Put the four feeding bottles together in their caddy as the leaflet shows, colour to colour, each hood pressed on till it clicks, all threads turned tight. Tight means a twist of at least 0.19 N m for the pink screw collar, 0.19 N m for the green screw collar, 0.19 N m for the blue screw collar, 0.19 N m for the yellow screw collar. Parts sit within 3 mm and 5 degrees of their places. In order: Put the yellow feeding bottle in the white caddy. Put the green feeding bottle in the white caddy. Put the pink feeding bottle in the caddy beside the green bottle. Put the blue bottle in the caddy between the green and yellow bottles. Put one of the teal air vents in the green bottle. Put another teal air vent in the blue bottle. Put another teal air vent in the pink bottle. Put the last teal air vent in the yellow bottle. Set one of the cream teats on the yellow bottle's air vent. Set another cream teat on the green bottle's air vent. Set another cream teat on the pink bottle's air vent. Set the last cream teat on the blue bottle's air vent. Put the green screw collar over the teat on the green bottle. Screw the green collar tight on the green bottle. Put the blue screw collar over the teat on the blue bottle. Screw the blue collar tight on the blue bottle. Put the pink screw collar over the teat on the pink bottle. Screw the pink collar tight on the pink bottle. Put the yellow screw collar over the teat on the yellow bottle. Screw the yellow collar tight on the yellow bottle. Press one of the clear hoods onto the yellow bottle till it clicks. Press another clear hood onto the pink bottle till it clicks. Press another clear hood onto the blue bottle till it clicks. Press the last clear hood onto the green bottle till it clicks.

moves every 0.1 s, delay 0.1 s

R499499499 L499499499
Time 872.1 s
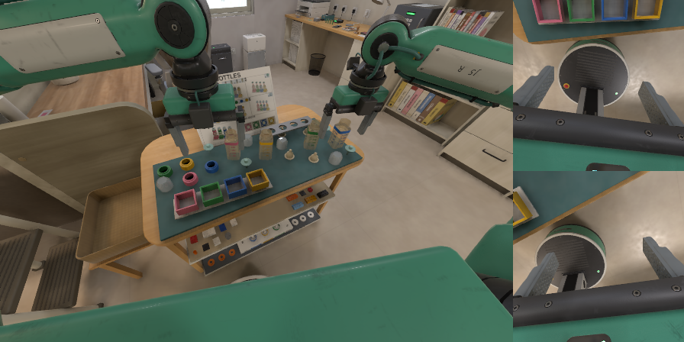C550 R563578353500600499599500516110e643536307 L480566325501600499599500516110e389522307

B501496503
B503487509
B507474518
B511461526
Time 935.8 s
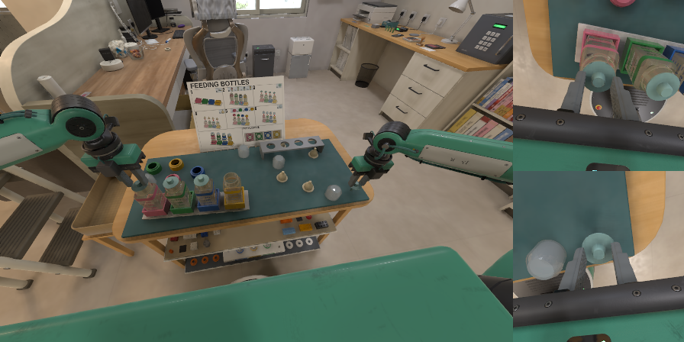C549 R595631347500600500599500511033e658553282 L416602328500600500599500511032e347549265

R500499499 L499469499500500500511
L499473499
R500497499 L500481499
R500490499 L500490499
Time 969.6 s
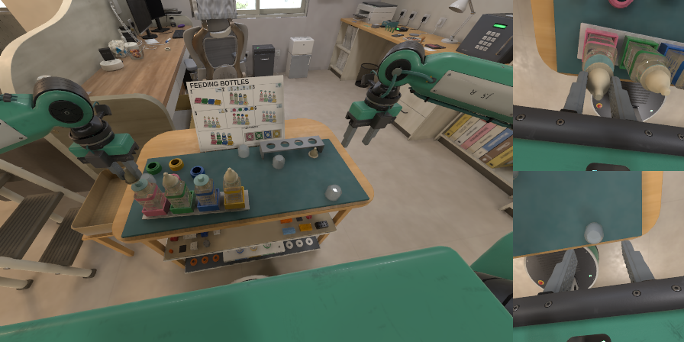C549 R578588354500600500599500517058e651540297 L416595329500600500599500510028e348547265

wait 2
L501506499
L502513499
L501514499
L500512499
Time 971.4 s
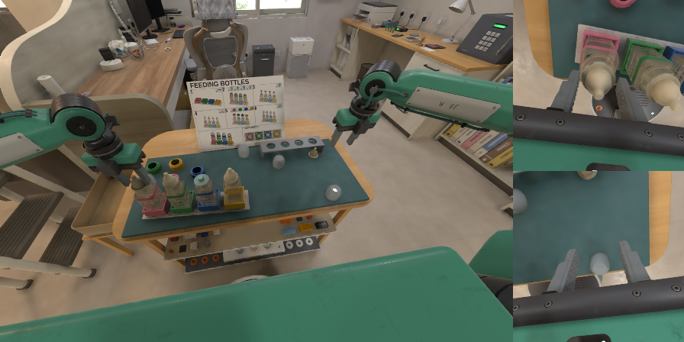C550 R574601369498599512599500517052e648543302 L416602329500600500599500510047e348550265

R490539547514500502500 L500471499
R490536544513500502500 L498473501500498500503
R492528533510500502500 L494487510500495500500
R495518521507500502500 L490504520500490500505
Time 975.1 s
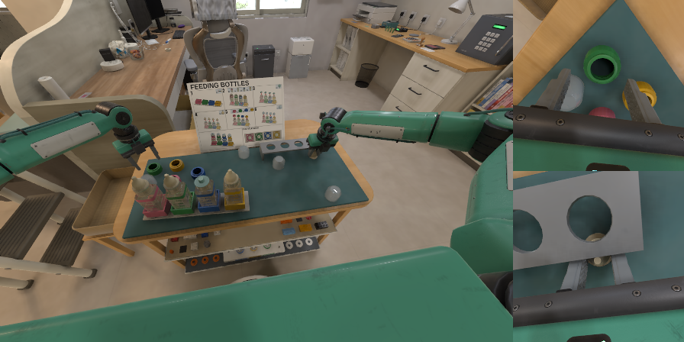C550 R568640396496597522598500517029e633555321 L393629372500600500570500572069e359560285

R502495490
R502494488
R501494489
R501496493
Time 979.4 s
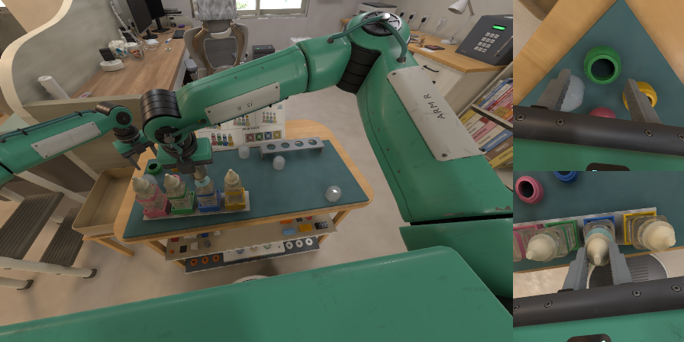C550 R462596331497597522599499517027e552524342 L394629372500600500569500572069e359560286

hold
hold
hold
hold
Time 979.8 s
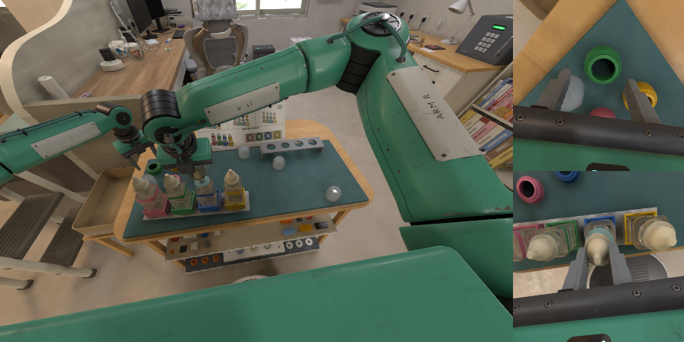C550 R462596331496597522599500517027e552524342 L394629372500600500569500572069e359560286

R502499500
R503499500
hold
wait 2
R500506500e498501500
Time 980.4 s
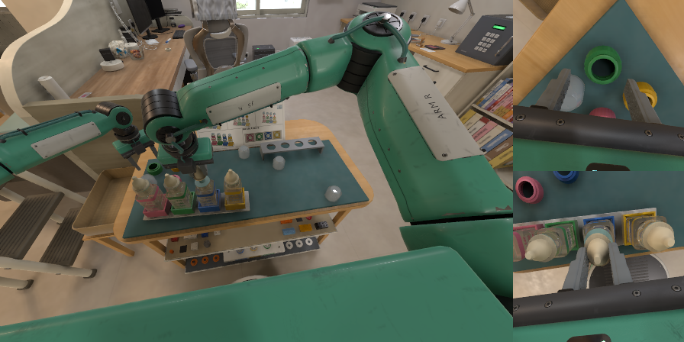C550 R462596331496597522599500517027e553525343 L394629372500600500569500572069e359560286

R500513501
R500514501
R501512500
R501510499
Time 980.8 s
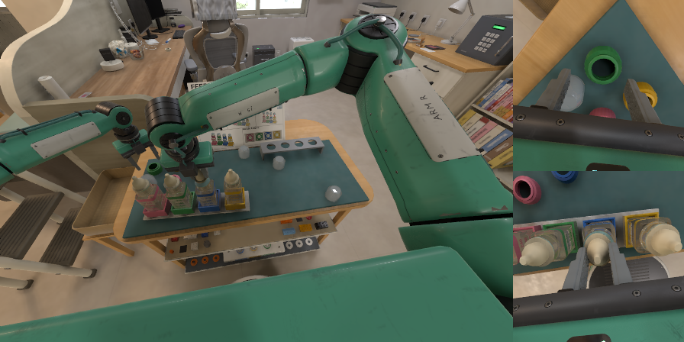C550 R462600332496597522599500517027e552526343 L394629372500600500569500572069e359560286

R501508499
hold
R501501500
R501499499
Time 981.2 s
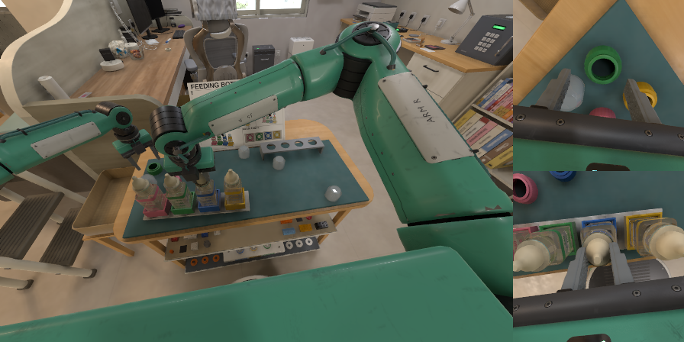C550 R462604332496597522598500517029e551528343 L394629372500600500569500572069e359560286

hold
R501499499500500500518 L501500500
L502511503
L502523505
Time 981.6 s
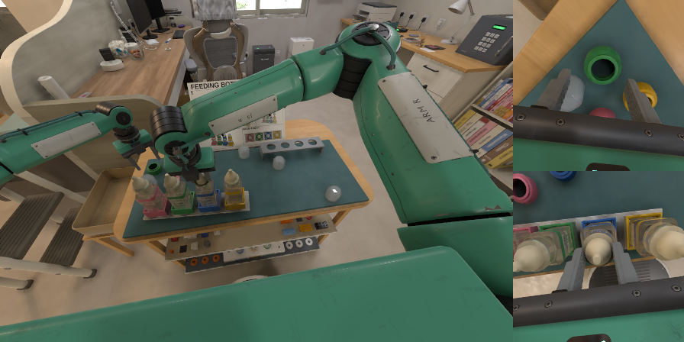C550 R462604332496597522599500517046e551528343 L394630372500600500569500572069e359560286

L502528504
R501497499 L501524502
R501487498 L501514499
R501476498 L501504499501500500482
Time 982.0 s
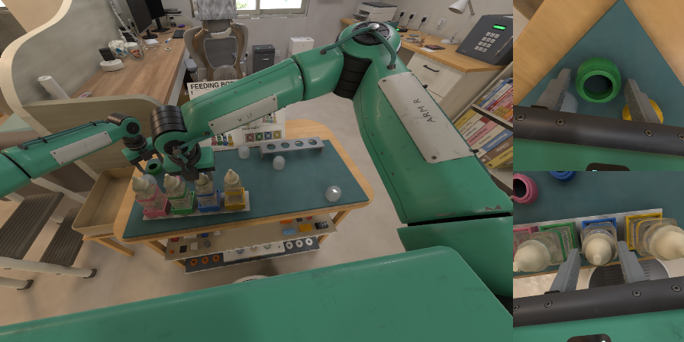C550 R462603332496597522599500517048e551528343 L394641373500600500569500572069e361565288

R502468499 L501499499
R505468500
R517475502499500500500
R533485504498501500503 L501497499
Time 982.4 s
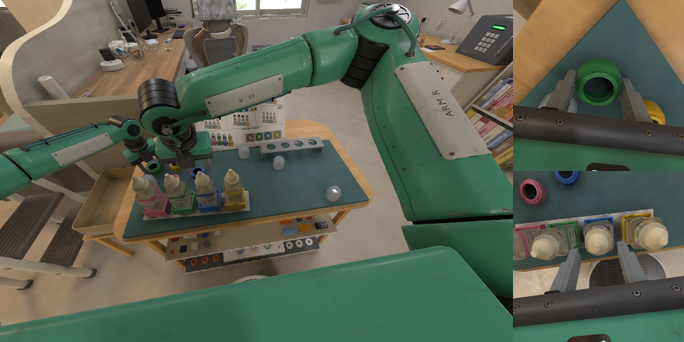C550 R463591332496597522598500517048e554522342 L394641373500600500569500572055e361566288

R549487506497500500500 L501486499
R559485507496500499500e560498497 L502473498500499501500e499487500
R564486507495500499500e566500493 L508457492500496501500e497481497
R565490507495500499503e566505490 L515447485500493500500e495479494
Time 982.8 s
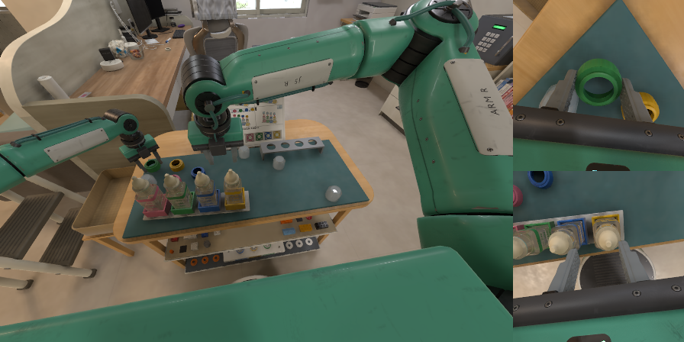C550 R484585335497598517599500517051e573520341 L395634373500600500569500573055e360563287

R566496508495500499500e567512487 L523445477500489500500e494479491
R566501508496500499500e565514482 L529447472499486500500e495480492
R566505508496500499500e564517478 L532450469499485500500e496482493
R566506508495500498504e561518474 L533451468499484499500e497482496
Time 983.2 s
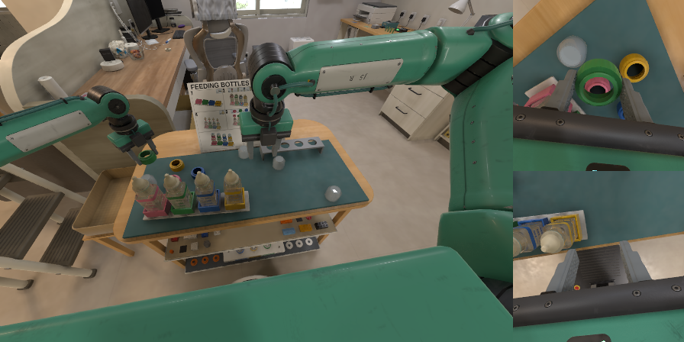C550 R510584338497599511599501517054e601524336 L404612364499600501555500583055e357554283

R567508509495500498500e559521470 L533450467500483500500e499481497
R566508508495500498500e555521466 L534452466499483500500e500481500
R564507507496500499500e549520465 L539461463499482500500e504483501
R559506507496501499500e542519465 L543472459499480500500e504486504
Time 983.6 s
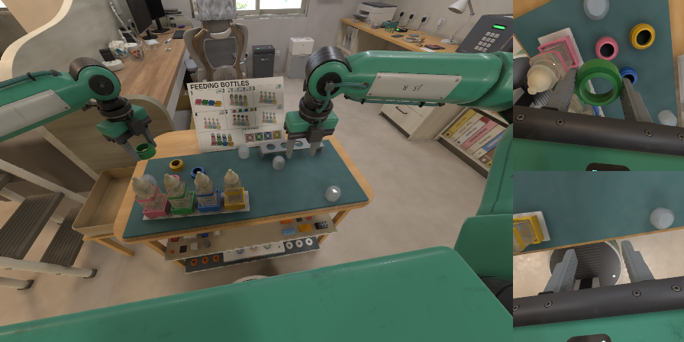C550 R537587342499600504598500517058e626532323 L418592350500600501534500594055e356546281

R545505506497501499500e529514474 L543490458500479500500e505493505
R530503504498500499503 L540504460500479499500e505497507
R513501502 L530510469499484499500e505500508
R504500500 L521509479499490499500e504501507
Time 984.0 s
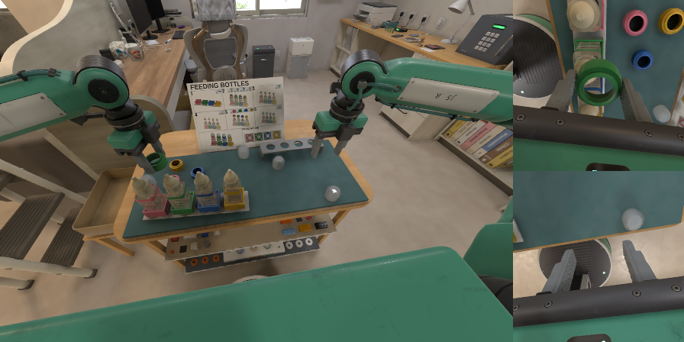C549 R554589345499600500599501517061e640538311 L435589334499600501505499600055e357542282

R500499500500500499500 L511505489499495499500e504499505
Le502499502
R499499499
hold
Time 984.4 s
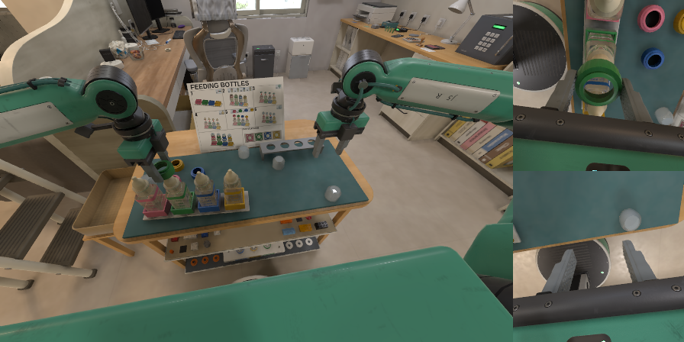C550 R554589345500600500599500517061e641538310 L439591330500600500499500600055e358542284

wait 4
R499499499
R498499499
hold
hold
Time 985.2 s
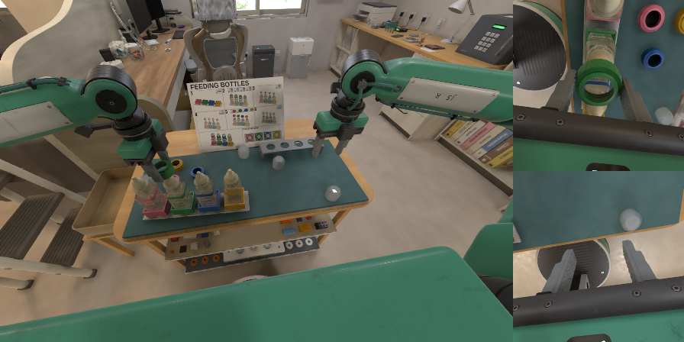C550 R554589345500600500599500517061e641538311 L439591330500600500499500600055e358542284

hold
L500512500
L500524502
L500529501
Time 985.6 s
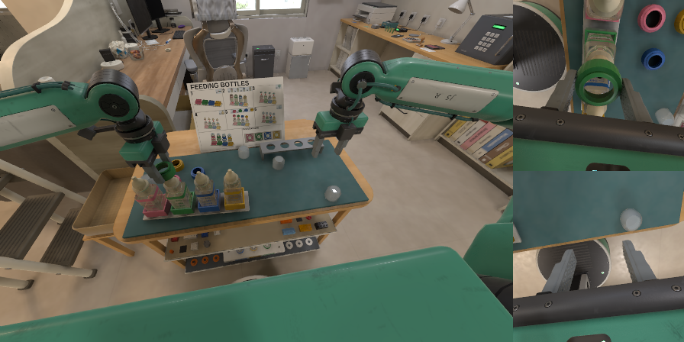C549 R554589345500600500599500517061e640538311 L439594331500600500499500600055e358543284

L500525500
L500517499
L500510499
L500506499
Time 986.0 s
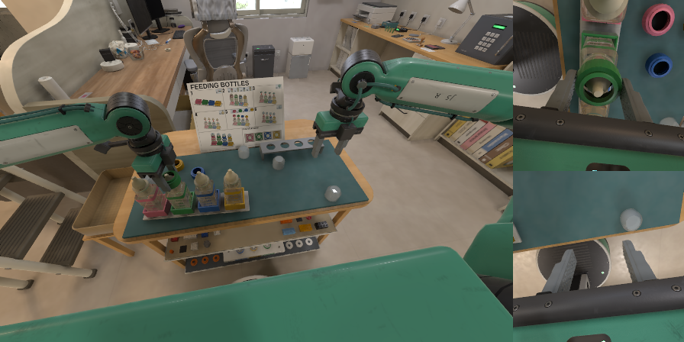C550 R554589345500600500599500517061e641538311 L439604331500600500499500600055e358548285

L500506499
L500505499
hold
hold
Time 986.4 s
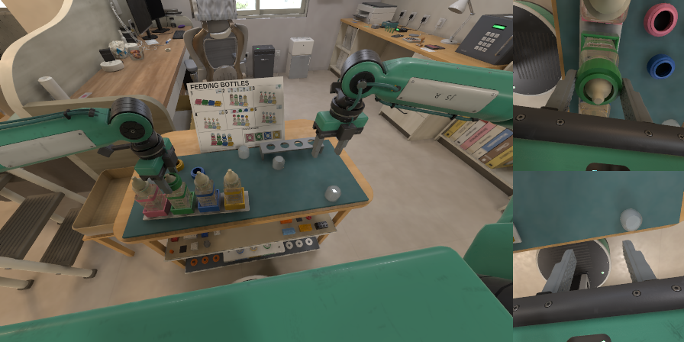C550 R554589345500600500599500517061e641538311 L439606331500600500499500600055e358549285

L500500499501500500516
hold
L500499499
hold
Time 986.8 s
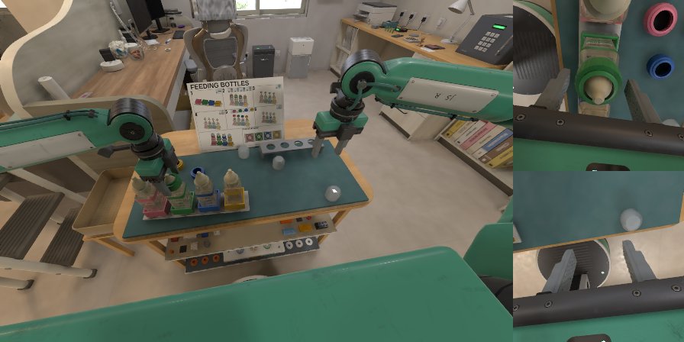C550 R554589345500600500599500517061e641538311 L439606331500600500499500600071e358549285

hold
hold
L500499500500499500500
hold
L499499499500499500500
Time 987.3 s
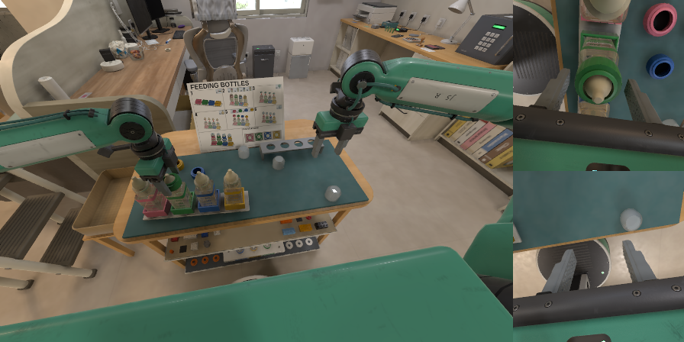C550 R554589345500600500599500517061e641538311 L439606331500600500498500600071e358549285

hold
hold
L500500499
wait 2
L500499499500524500480
L499499498500548501500e499502500
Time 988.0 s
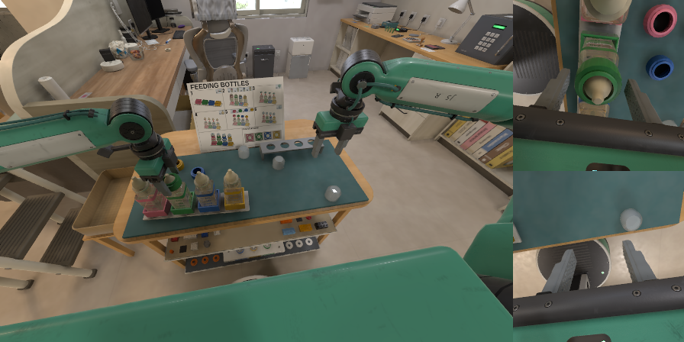C550 R554589345500600500599500517061e641538311 L439606331500600500497500600071e358549285

L499500498500558501500
L499500499500559500500e499500499
L499500499499560500500
R500499499 L499500499499560501500
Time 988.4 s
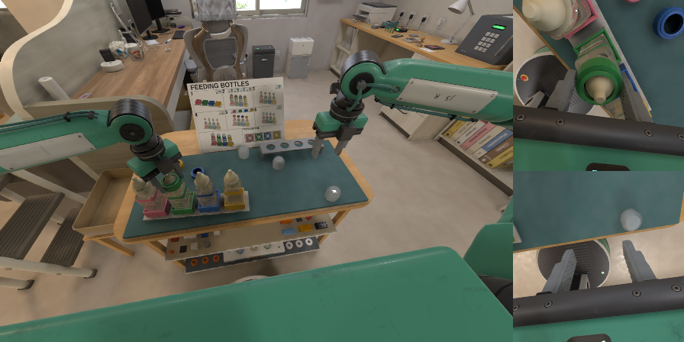C549 R554590345500600500599500517061e641538311 L439606331500600501567499574055e358550284

R500499499 L500500499500559501500
L500500499500560501500e500500501
L500500499500560501500
L500500499500560501500
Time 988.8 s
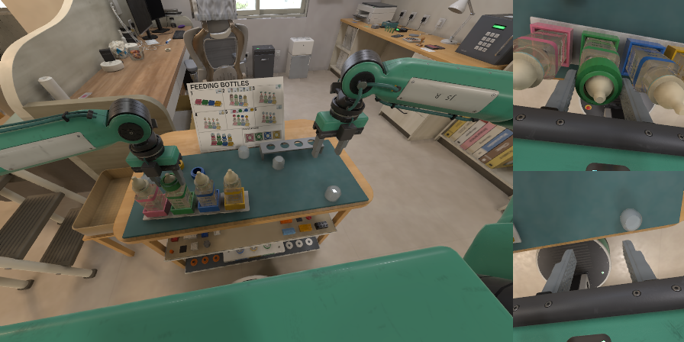C549 R554589345500600500599500517061e641538311 L439606331500600500600500497055e358551284

L500500500500559501500e501501502
L500500500500559501500
L500500500500559501500
L500500499500560500500e499502500
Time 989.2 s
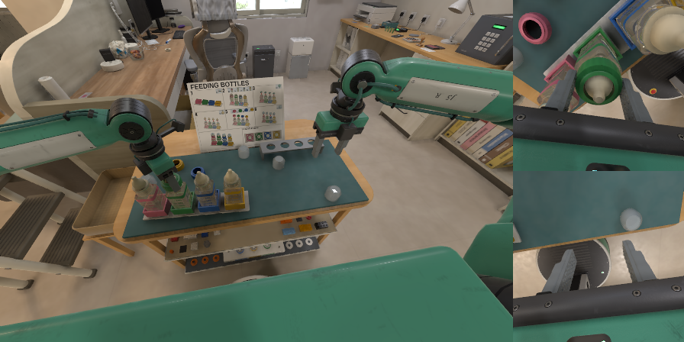C549 R554589345500600500599500517061e641538311 L439606331500600500563500422055e358551285

L499500499501560500500
L500500499501559500500
L500500499501560500500e500502500
L500500500500559500500
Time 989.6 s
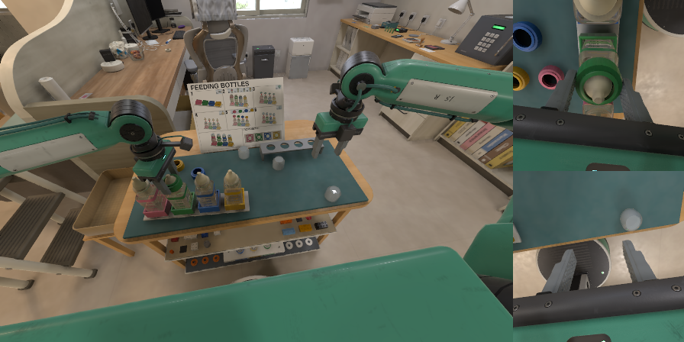C549 R554590345500600500599500517061e641538311 L439607331500600500482500402055e358553285

L500500500500560500500
L500500499500560500500e501501501
L500500499501559500500
L500500499500559500500
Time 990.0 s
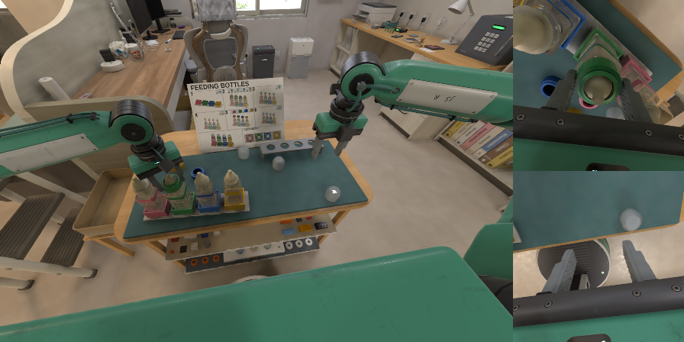C550 R554590345500600500599500517061e641538311 L439607331499600499413499450055e358553285

L500500499500560500500e500501500
L500500499500559500500
L500500499500560500500
L500500499500552500510
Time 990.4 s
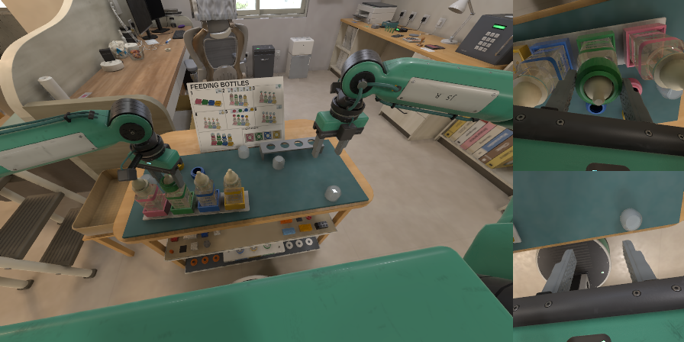C550 R554589345500600500599500517061e641538311 L439606331499600500406499533055e358552285

L500500499500511499508e499499499
L500499499500467499500
L500499499500443500500
L500499499500438500500
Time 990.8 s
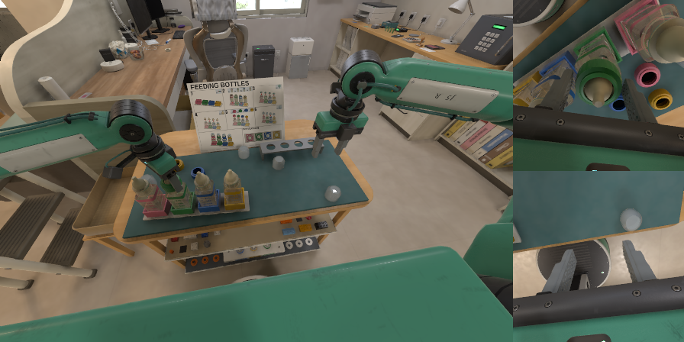C550 R554590345500600500599500517061e641538311 L439607331500600500414500551063e358553285

L500499499500438500500e502498502
L500499499500439500500
L500499499501439500500
L500499499501439500500e500497500
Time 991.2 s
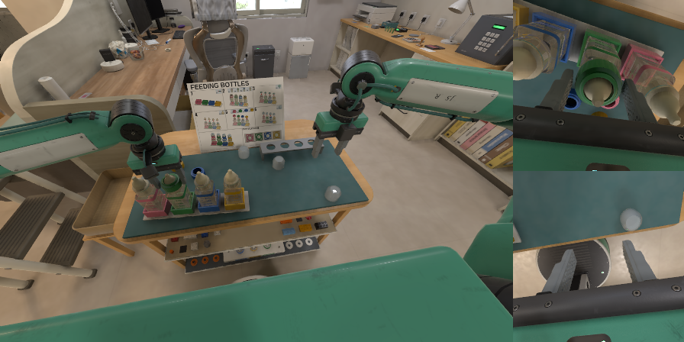C550 R554590345500600500599500517061e641538311 L439607331500600500406499465063e358553285

L500500499501439500500
L500499499500438500500
L500499499500439499500
L500500499500438499500e500499500
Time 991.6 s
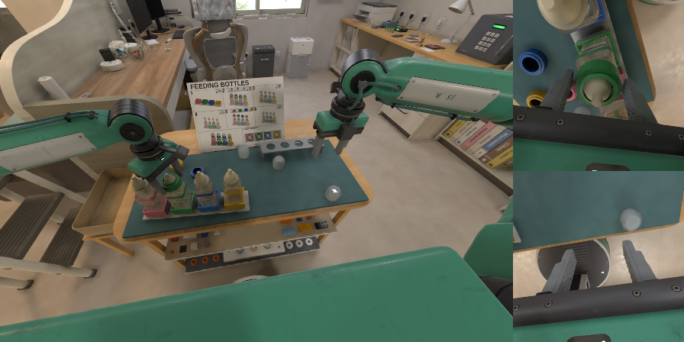C550 R554589345500600500599500517061e641538311 L439606331499600500467500405063e358552285

L500500499500439500500
L500499499500438500500
L500499499500438500500e501498501
L499499499501439500500
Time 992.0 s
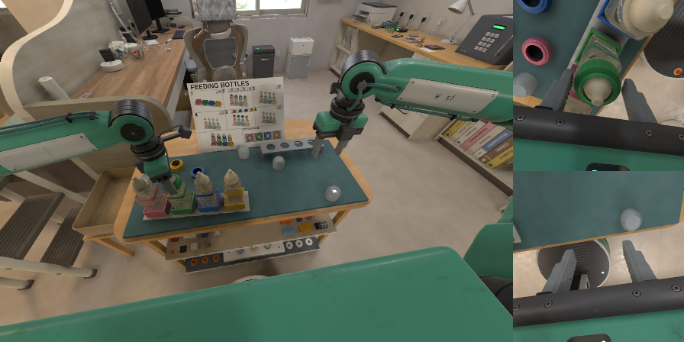C550 R554590345500600500599500517061e641538311 L439607331500600500553500415063e358552285

L500499499501439500500
L500499499500439499500e500499500
L500499499500438499500
L500499499500438500500
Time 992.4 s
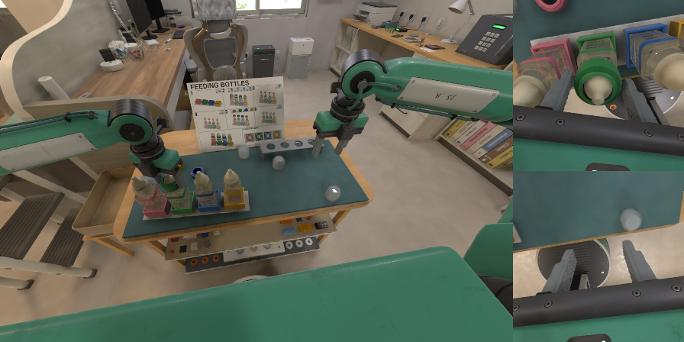C550 R554589345500600500599500517061e641538311 L439607331500600500599500488063e358551285

L500500499500439500500e501497501
L500499500501440500500
L500499499501439500500
L500499498500438499500
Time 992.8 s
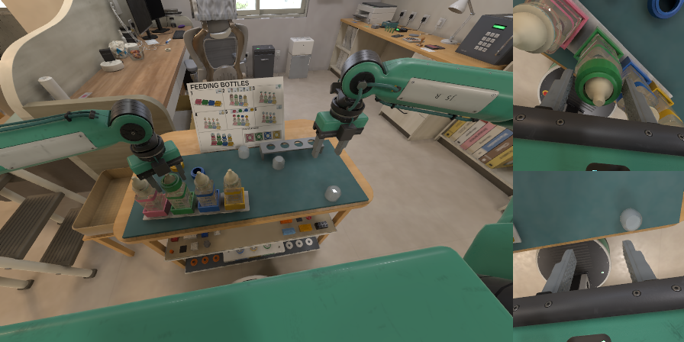C550 R554589345500600500599500517061e641538311 L439607331499600500572500569063e358550285

L500500499500439499500e500499500
L500500499500446500488
L500499499500488500500
L500499499500533500500
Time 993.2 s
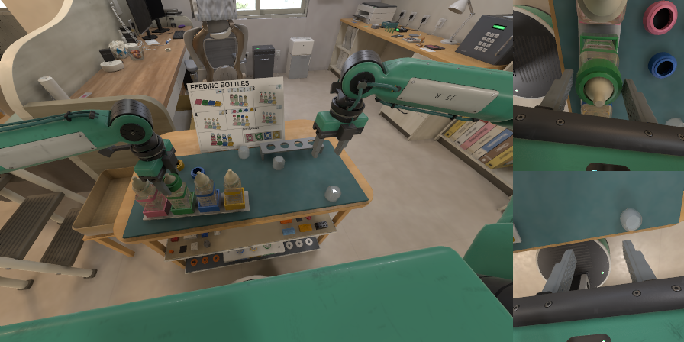C550 R554590345500600500599500517061e641538311 L439607331500600500495500600063e358550285

L500499499500557500500e499501500
L500500499500561500500
L500500499500561500500
L500500499500562500500e501502501
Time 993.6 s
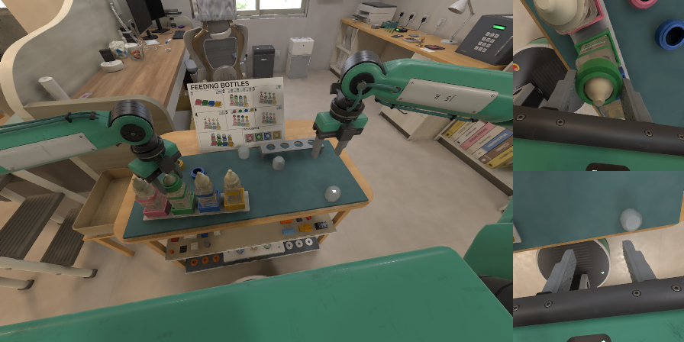C550 R554590345500600500599500517061e641538311 L439607331500600500555500583055e358551285

L500500499500561500500
L500500499500561500500e501501501
L500500499500561500500
L500500499500561500500
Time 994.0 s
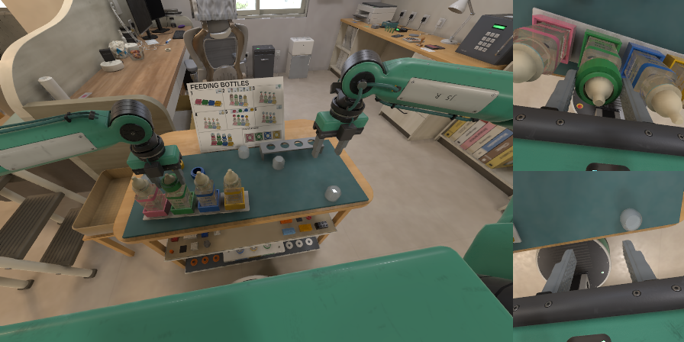C550 R554590345500600500599500517061e641538311 L439607331500600500600500509055e358551285

L500500499500561500500e501502501
L500500499500562500500
L500500499500562500500
L500500499500561500500e500500500
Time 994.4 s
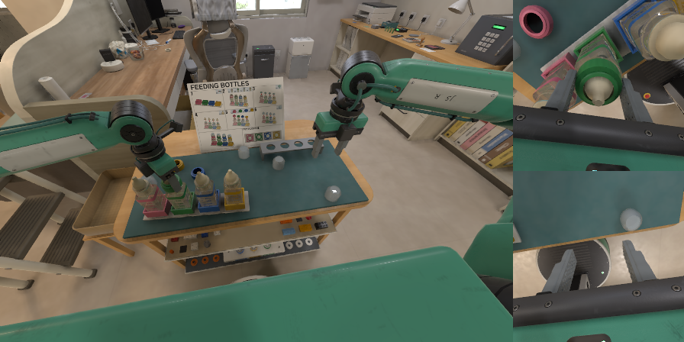C550 R554590345500600500599500517061e641538311 L439607331500600500570500428055e358552285

L500500499500561500500
L501500499500562501500
L501500499500561501500
L500500499499561500500e502500502
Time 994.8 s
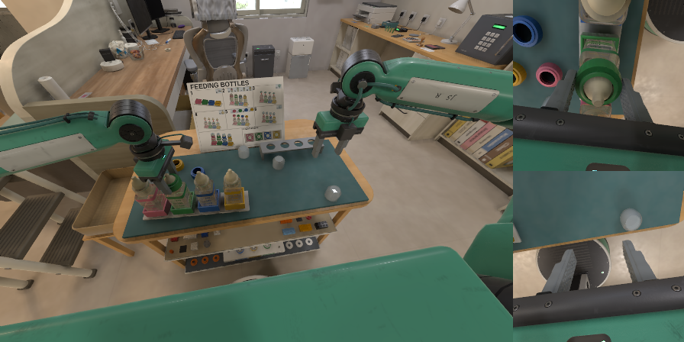C550 R554589345500600500599500517061e641538311 L439607331500600500488500401055e358552285

L500500499499561500500
L500500499500561500500
L500500499500561500500e501500501
L499500499500561500500
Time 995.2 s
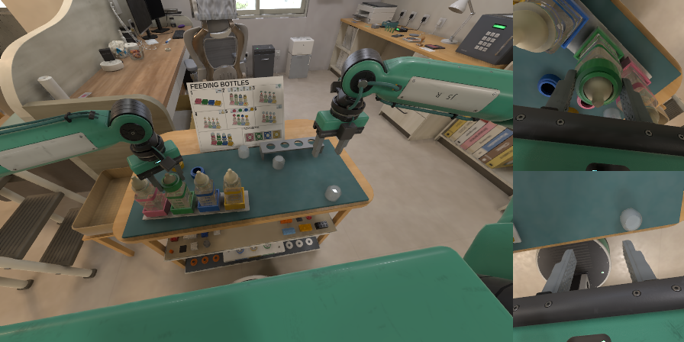C550 R554589345500600500599500517061e641538311 L439607331500600500416500446055e358552285

L500500499500561500500
L500500499500562500500
L500500499500561501500e500499501
L500500499500557500500
